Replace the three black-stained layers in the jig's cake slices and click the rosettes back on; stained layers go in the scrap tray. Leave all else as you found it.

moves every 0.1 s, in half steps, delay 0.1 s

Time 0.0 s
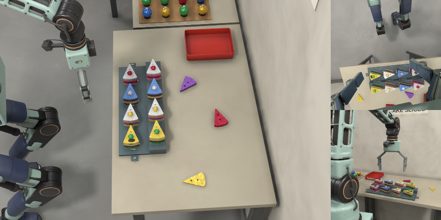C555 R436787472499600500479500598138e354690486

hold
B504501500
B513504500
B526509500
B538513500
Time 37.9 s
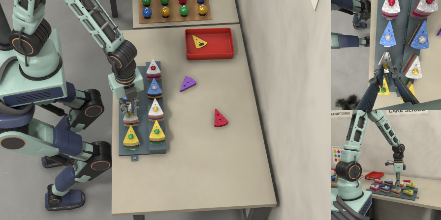C555 R467826473500600500592500540015e415694506

R500478500
R500488500
R500496500
hold
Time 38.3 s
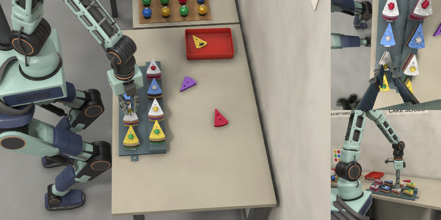C555 R467822473500600500592500540015e412693507

hold
R504494486
R505488469
R507488445
R509494423
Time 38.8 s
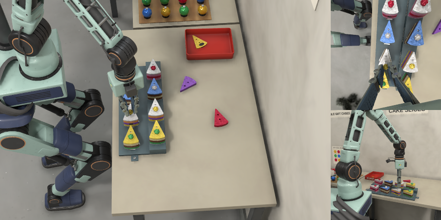C555 R468821470500600500592500540015e412693506

R512498410
R514500404
R514500404e531520454
R514502404497500499500
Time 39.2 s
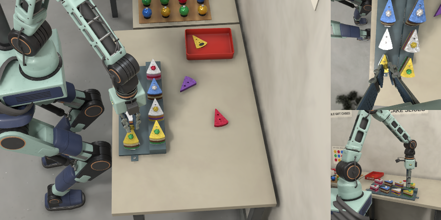C555 R470820452500600501592500539015e420697499

R513510407
R513522411
R510544425
R507562445
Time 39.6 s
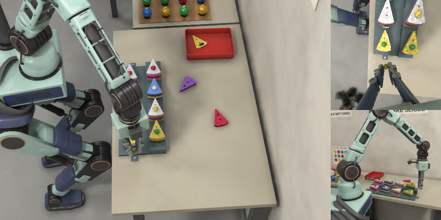C555 R473822432500600501592500539015e427703488

R505566472
R502558492
R501540502
R500524500
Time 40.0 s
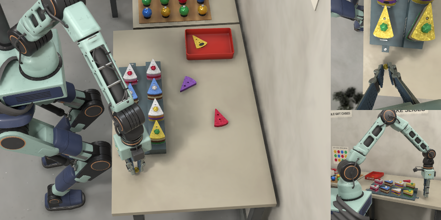C555 R474835424500600500592500539015e434711480

R500514500
R498508501
R498506501
hold
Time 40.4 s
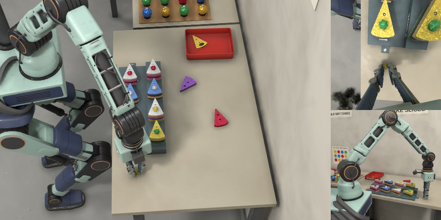C555 R474838424500600500592500540015e435712479

hold
R500502500501500502518
R500500500
hold
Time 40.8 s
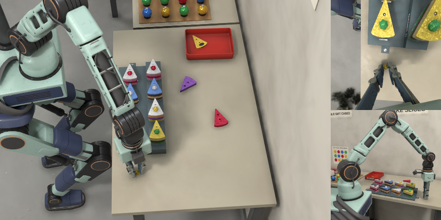C555 R474839424500600500592500540020e435712478

hold
hold
R501494502
R501488502
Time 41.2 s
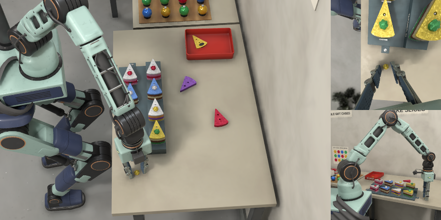C555 R474838424500600500592500540033e435712478

R500480500
R498472501
R499454505
R498436517500500500513
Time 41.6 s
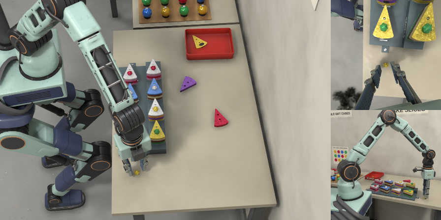C555 R474833424500600500592500539033e433710480

R494434545
R486448575500500500524
R484470592
R482488601501500502504
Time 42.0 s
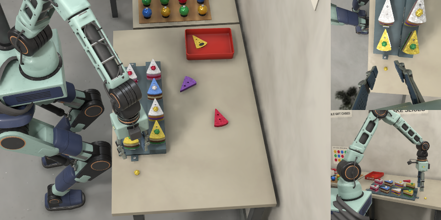C555 R472820436501600500592500540059e426702490

R483498602
R482500605
R483502598502498499500
R485504590
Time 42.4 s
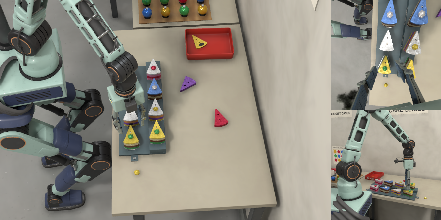C555 R468820459500600499592500540061e417695501

R487508570
R494510545
R497508523
hold
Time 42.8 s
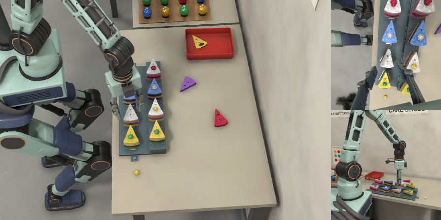C555 R466822472500600500592500540061e411693507

hold
hold
hold
R500510500
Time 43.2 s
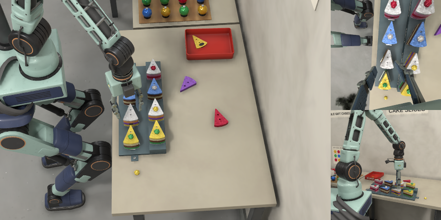C555 R466822472500600500592500540061e411693507

R500522500
R500528500
R500528500
R500526500
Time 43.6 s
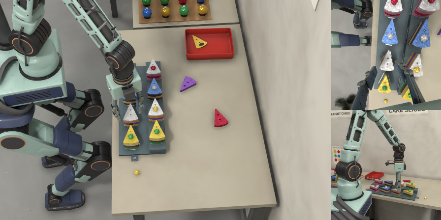C555 R466826472500600500592500540061e414694506

R500522500
R500512500
R500506500
hold
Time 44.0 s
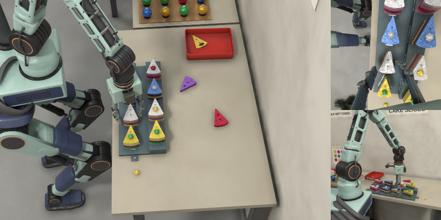C555 R466830472500600500592500540061e417695505

hold
R500500500500500500482
hold
hold
hold
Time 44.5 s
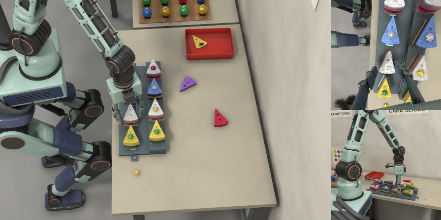C555 R466830472500600500592500540054e418695505

hold
hold
R500500500500500500496
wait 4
R500490500
R500480500
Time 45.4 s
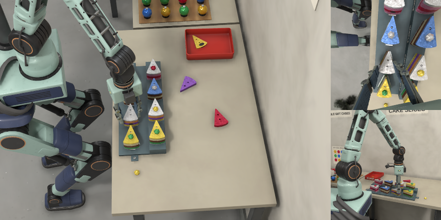C555 R466830472500600500592500540047e418695505

R500468500
R503462501
R514452501
R533444502
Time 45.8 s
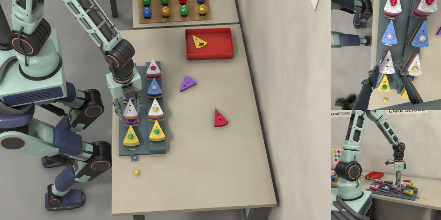C555 R467823472501600500592499540047e413693506

R564454502
R588472504
R601488506
R605496506500500500500
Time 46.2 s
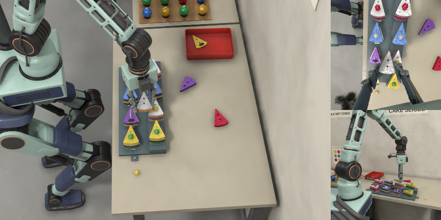C555 R481814473500600500592500540047e416694507

R603502507e570532485
R605506506
R597518504
R588536504
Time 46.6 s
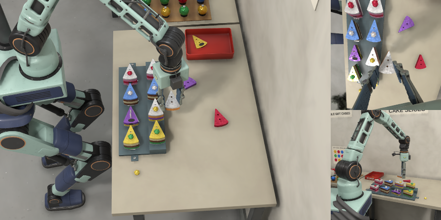C555 R504815474499600500592501540047e432701504

R567562503
R539582503
R516580500
R504566500
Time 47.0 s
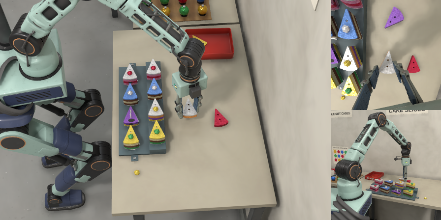C555 R516829474499600500592501540047e446712502

R499544498
R497526499
R497514499
R498508501
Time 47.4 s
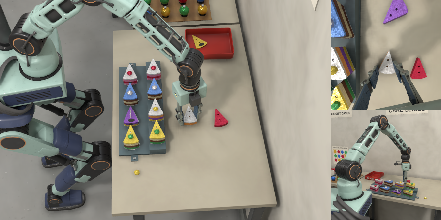C555 R516837474500600500592500540047e451716501

R500506500
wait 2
R500502500500500500514
R500500500
hold
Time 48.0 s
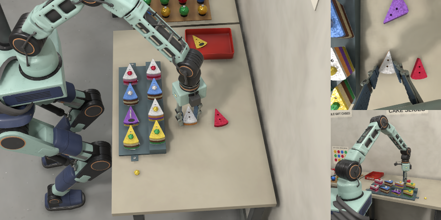C555 R516838474500600500592500540047e451716501

hold
hold
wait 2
R500494500
R500488500
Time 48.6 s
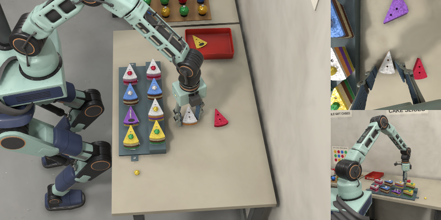C555 R516838474500600500592500540061e451716501

R500480500
R500470500
R500450500
R495434499
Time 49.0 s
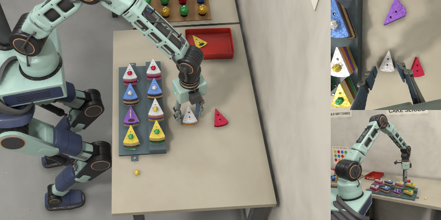C555 R516833474500600500592500540061e449714501

R474424499
R450430497
R425450497
R407472496
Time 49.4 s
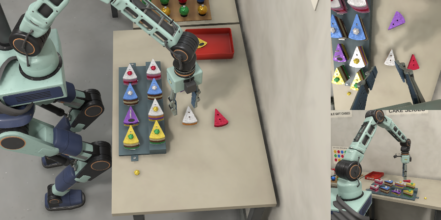C555 R511818474500600500592500540061e440706503

R400490495
R399498494
R401502493
R399504494
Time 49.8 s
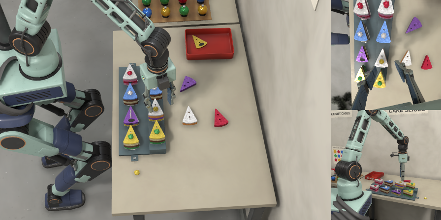C555 R490815473501600500592499540061e423697506

R405512495
R417522497
R445530497
R473530497
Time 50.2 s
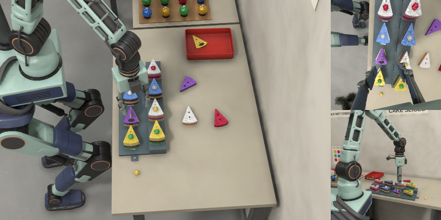C555 R470818472501600500592499540061e411692508

R491520501
hold
R500500500
hold
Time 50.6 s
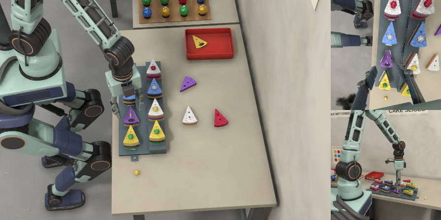C555 R466822472500600500592500540061e411693507

hold
hold
R500514500
R500528500
R500536500
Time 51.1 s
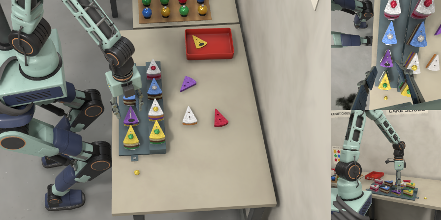C555 R466823472500600500592500540061e412693507

R500536500
R500532500
R500528500
R500518500
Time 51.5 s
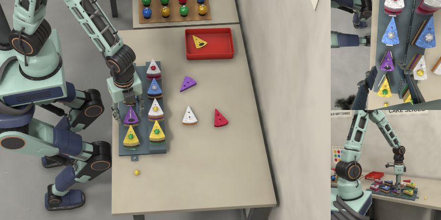C555 R466830472500600500592500540061e418695505

R500508500
hold
hold
R500500500500500500482
hold
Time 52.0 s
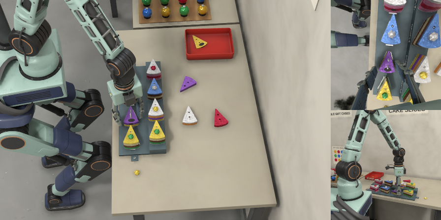C555 R466833472500600500592500540061e420696504

hold
hold
hold
hold
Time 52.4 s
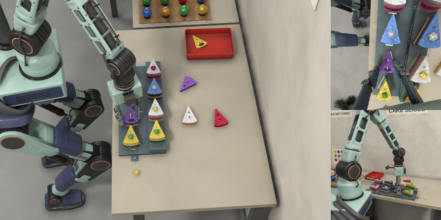C555 R466833472500600500592500540047e420696504

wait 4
R497500499
hold
hold
R497486499
R497470499
R497456499
R499448503
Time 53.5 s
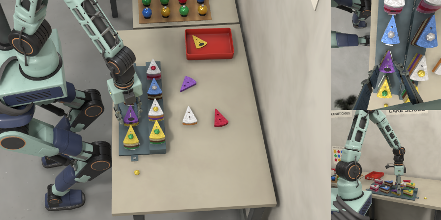C555 R466830472500600500592500540047e417695505

R510440513500498500500
R525438527500494500500
R544454553501490502500
R563472572500488500500
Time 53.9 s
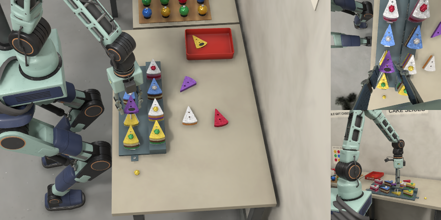C555 R468818475500600500591500542047e409692508

R570488582500488500500
R574496584502486499500
R571502583502486499500
R572502585502486499500
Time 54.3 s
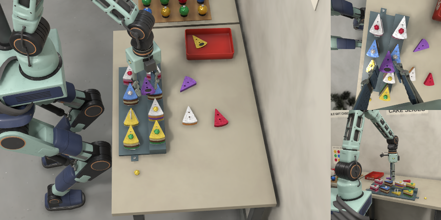C555 R483814491499600500586501550047e415693512

R570500584502486499500
R571500583501486497500e545520511
R570500582501486497500
R570500582502488499500
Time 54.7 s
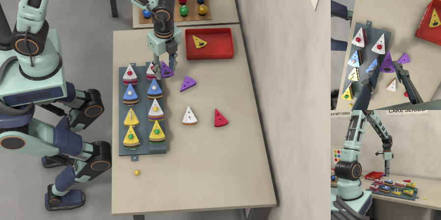C555 R498814509499600500581501559047e425697515

R570500582502488499500
R570500584502486499500
R571500586501486497500
R572502585501486497500
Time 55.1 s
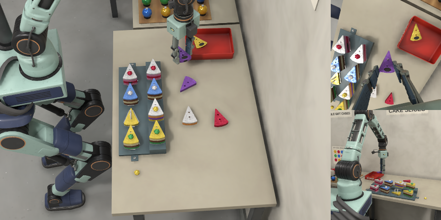C555 R514814527499600500574501567047e437704520

R571502583499486498500
R571502583500486500500
R570502582502486499500
R570508582501486497500
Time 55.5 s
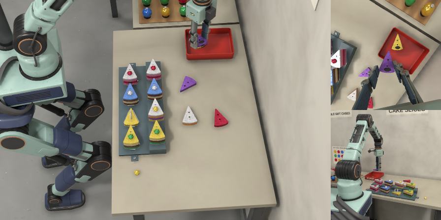C555 R529814545499600499567501574047e450714527

R563526572501488497500
R552542562501490497500
R535548540
R515542519
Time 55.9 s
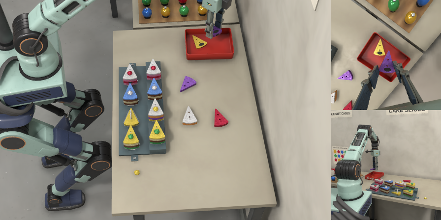C555 R543819561499600499560501580047e462731535

R505522501502498499500
hold
hold
hold
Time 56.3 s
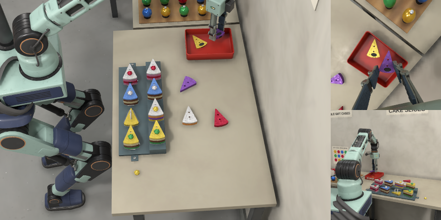C555 R545825563500600500559500581047e464735537

R500516500
R500532500
R500546500
R500546500
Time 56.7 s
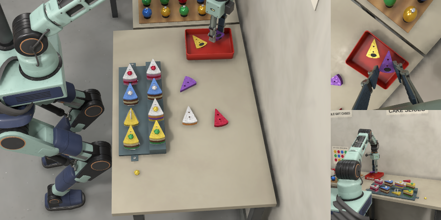C555 R545828563499600500559500581047e465736537

R501538502
R498528501
R500514500
hold
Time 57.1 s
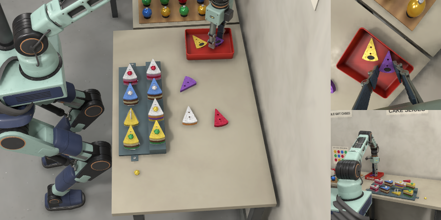C555 R545836563499600500559500581047e466739537

R500504500
hold
R500504500500502500511
R500502500
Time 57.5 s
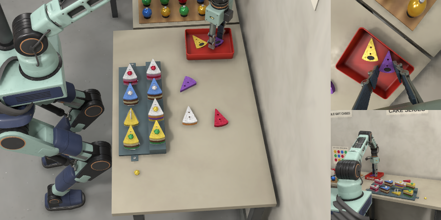C555 R545837563500600500559500581047e466739537

R500498500
hold
hold
hold
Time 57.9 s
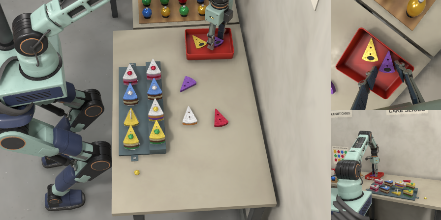C555 R545837563500600500559500580058e466739537

R500488500
R500474500
R500460500
R499456498500496500500
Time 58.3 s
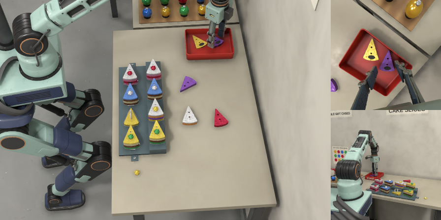C555 R545833563500600500559500580058e466738537

R492452486500484500500
R487448473500470500500
R478458457500454500500
R472476447500440500503
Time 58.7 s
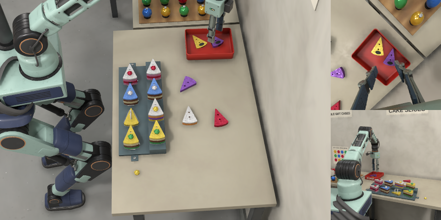C555 R543822559500600500545500589058e463731535

R470488441500434500500
R469494439498432501500
R468498440498434501500
R469500442500434500500
